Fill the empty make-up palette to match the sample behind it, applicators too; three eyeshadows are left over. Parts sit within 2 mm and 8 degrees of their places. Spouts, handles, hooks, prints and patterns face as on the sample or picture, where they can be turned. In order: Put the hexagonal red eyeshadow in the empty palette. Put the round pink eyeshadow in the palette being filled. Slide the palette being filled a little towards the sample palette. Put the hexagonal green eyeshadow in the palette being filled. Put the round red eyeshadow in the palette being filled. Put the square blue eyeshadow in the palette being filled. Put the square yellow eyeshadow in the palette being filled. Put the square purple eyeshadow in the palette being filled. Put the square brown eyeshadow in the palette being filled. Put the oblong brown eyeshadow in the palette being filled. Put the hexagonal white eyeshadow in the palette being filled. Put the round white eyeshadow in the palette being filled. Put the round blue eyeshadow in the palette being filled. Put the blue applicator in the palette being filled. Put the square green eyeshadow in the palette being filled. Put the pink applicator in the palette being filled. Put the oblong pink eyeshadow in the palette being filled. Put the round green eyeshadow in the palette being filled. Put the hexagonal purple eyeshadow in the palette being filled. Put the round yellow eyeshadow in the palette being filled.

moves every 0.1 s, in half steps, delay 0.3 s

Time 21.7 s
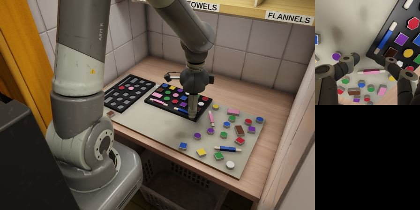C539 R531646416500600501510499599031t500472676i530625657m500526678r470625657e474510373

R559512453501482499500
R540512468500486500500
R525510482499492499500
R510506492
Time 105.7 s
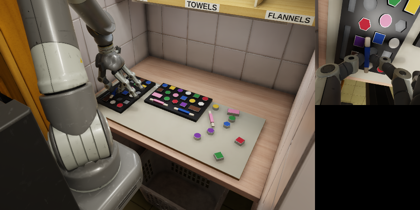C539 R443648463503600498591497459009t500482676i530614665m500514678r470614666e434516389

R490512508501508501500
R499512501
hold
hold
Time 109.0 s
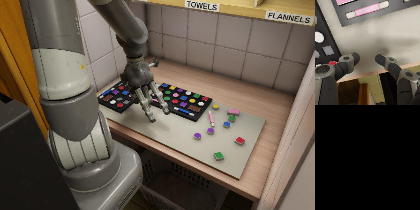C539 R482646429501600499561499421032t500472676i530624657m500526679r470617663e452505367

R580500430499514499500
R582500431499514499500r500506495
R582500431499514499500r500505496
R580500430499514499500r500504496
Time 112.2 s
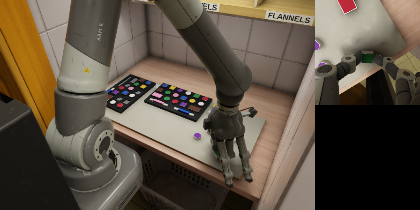C539 R544652376501600499526499403022t500476676i530617663m500521678r470617663e475511375

R437486557499484501500
R428492567500482500500
R425496570501482501500
R424498569501484501500
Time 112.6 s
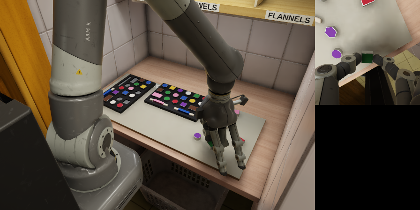C539 R535647383501600498535498406022t500476676i530614665m500521678r470614665e466507368

R424500571501484501500
R423500570501484501500
R425500570501484501500
R425500570501482501500
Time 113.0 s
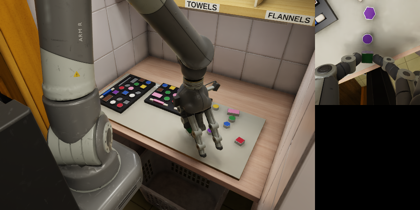C539 R518646399501600499547498412022t500476676i530614665m500521678r470614665e460505363

R424500571500482503500
R424498569500484503500
R424500569501484501500
R425500570501484501500
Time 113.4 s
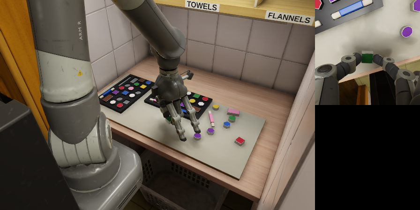C539 R501646414501600499558499419022t500476676i530614665m500521678r470614665e456505365

R425502570501482501500
R424504571501482501500
R424506569501484501500e466514540
R427510568503484503500e465518541
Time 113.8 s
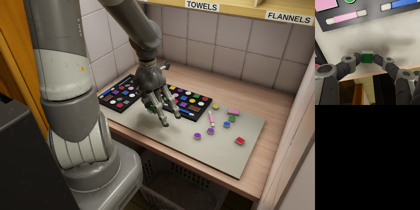C539 R484646430501600499568498427022t500476676i530614665m500521678r470614665e451507371

R435514560503484503500
R448516548501484501500
R465514533501488501500
R478512521501492501500
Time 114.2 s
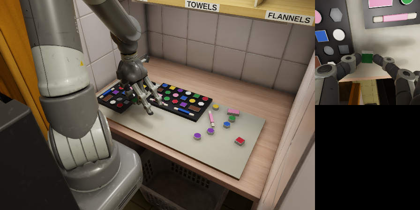C539 R467648445500600499577499436022t500476676i530614665m500521678r470614665e443510380

R491512510
R499514501
hold
R501502499
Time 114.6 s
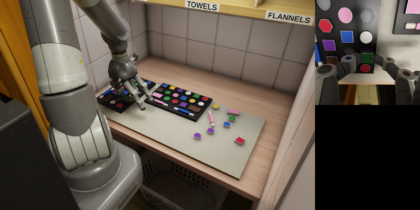C539 R459651452500600499582499443022t500476676i530614665m500521678r470614665e440513385

hold
hold
R500502500
R500504500500498500500
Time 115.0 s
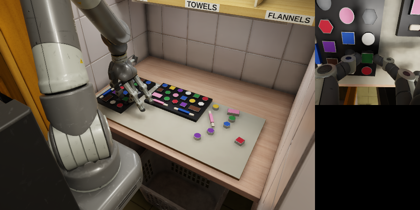C539 R459653452500600500582500443022t500476676i530614665m500521678r470614665e440513385

R501504499
R501502499i500499501m500497499r500499501
Rt500501500i500499500m500499500r500499500
R500500500t500499500i500500499m500501500r500500499
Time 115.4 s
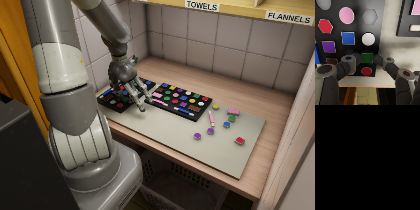C539 R460653452500600500583500444022t500476676i530614665m500521678r470614665e440513386

R500498500t500497500i500501499m500502500r500501499
R500496500t500497500m500503500
R500488500
R501480499t500501499i500510492m500498499r500510492
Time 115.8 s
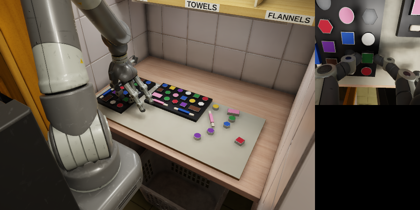C539 R460653452500600500583500443025t500475676i530613665m500523679r470613665e440513386

R510478495500498500500t500504499i500507495m500494498r500507494
R522478493500494500500t500504500i500508493m500496500r500508493
R543482485501488499500t500502499i500502498m500497499r500503498
R561486477501484499500t500502499i500497502m500498499r500499502
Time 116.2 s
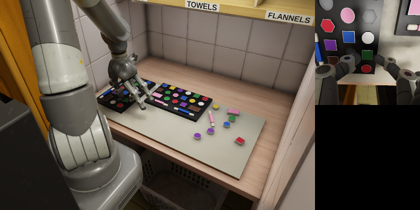C539 R460650451500600500583500444024t500474676i530621660m500522678r470620660e441512383

R581490471501484499500t500501500i500502499m500499500r500501500
R595494467501484499500t500502500i500499502m500498500r500496503
R597498464501482499500i500495504r500497502
R597500464501482499500i500495504r500497502
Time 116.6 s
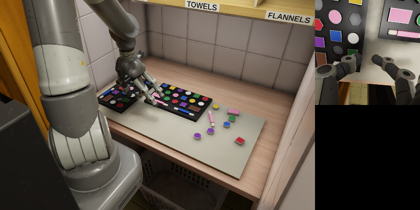C539 R474646447501600501588500453018t500477675i530622659m500519677r470623659e447510379

R597500464500484497500t500500501i500504497m500502501r500505496
R599500466500484497500r500506495
R599500466501482499500r500506495
R597500464501482499500r500505495
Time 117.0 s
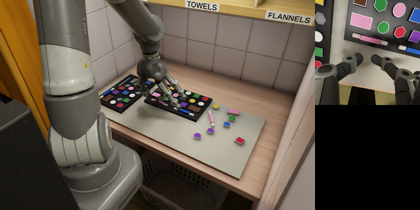C539 R496646439501600502594500466016t500479675i530620661m500518677r470616665e455509378

R597500464501484499500r500504496
R597502464501484499500
R599506466501484499500
R596510466501482499500
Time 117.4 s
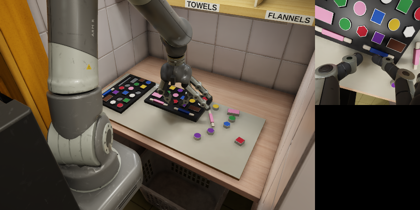C539 R518646431501600504598499479018t500478676i530624657m500519678r470623658e464510379

R585512469503482497500
R570514474503484497500
R547512481500488497500
R528510490500492497500
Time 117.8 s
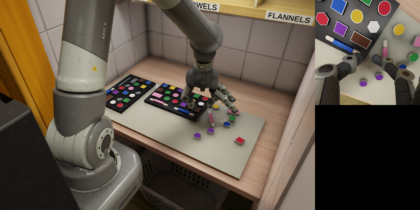C539 R539648424501600505600499493018t500478676i530625657m500519678r470624657e475514382

R513506495
hold
hold
R499498501
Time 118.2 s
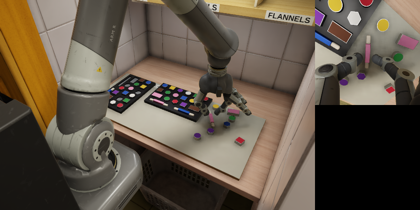C539 R546651422502600506600498499018t500478676i530625657m500519678r470625657e480516384

hold
hold
R500514500
R500526500
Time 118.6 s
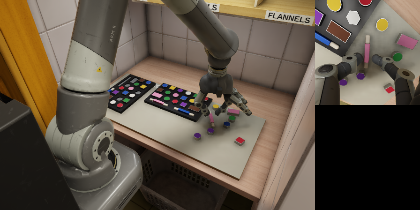C539 R546650422502600506600498499018t500478676i530625657m500519678r470625657e480515383

R501526501
R500520500t500505500m500496500
R499512499m500495500
R500506500t500506500m500495500
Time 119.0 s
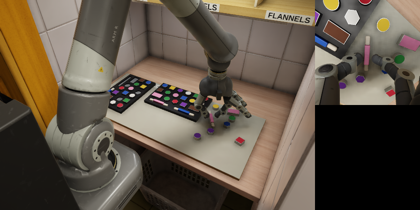C539 R547655422502600505600498499018t500478676i530625657m500519678r470625657e481517386

Rt500506500m500495500
Rm500499500
Rt500503498i500498502m500496498r500498502
R503502500i500495504r500495504
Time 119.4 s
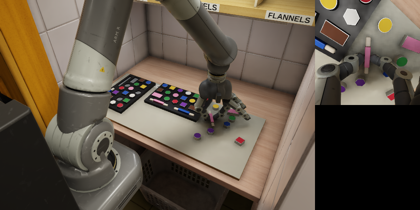C539 R546656422502600506600498499010t500482677i530625657m500515679r470625657e482518386

R503490500t500504498m500493498r500494505
R499474501i500496504m500494499r500494505
R490466508500502500500i500494504r500495504
R481466515500504500500i500494504r500495504
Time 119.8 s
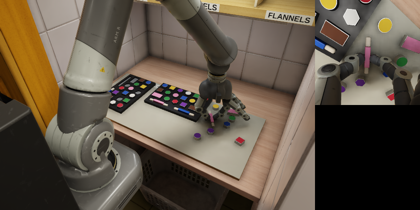C539 R546656422502600505600498499009t500483676i530620661m500515678r470620660e482517386

R466472528500508500500
R447478541500512500500
R430486553500514500500
R421492563499514501500
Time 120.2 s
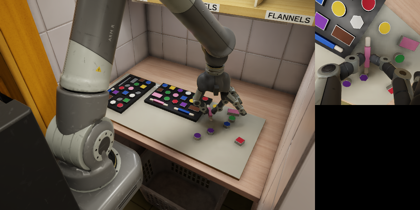C539 R542648425502600506600498496008t500483676i530614665m500515679r470615665e476514383

R417496565500514503500
R415498566501514501500
R417500565500514500500
R418500566500514500500e456506525
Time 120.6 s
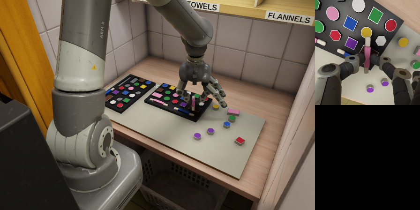C539 R527646437503600505599498486008t500483676i530614665m500515679r470614665e469513384

R417502565500514503500
R415500566500514503500
R417500565501514501500
R417500565501514501500
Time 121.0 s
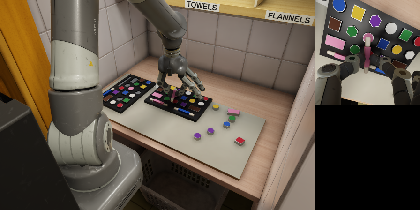C539 R506646453503600505596499473008t500483676i530614665m500515679r470614665e458514389

R417500565501514501500
R417500565501514501500
R415502566501514501500
R417504565501514501500
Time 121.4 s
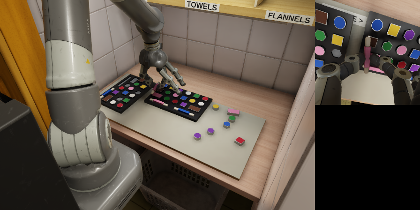C539 R487646467503600505593499462008t500483676i530614665m500515679r470614665e449517394

R418508566501512501500
R419510565500512500500
R428514556500514500500
R440516545501514501500
